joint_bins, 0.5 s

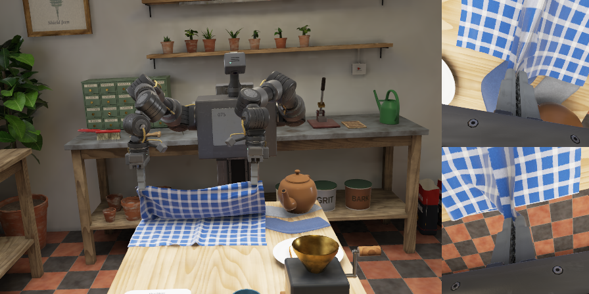R joints 121 16 -142 57 -69 47 -144, 662 -330 1015, 2 0 -100, 100 0 2, 3. L joints 119 -11 -141 48 -55 55 -113, 678 48 1022, 9 -6 -99, -100 0 -9, 2. Torso joints 650. Camera 2132 -11 1501, -97 -3 -24, -2 100 -5

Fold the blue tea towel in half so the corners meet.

80 114 132 65 151 117 117 12 81 128 131 84 152 90 118 0 129
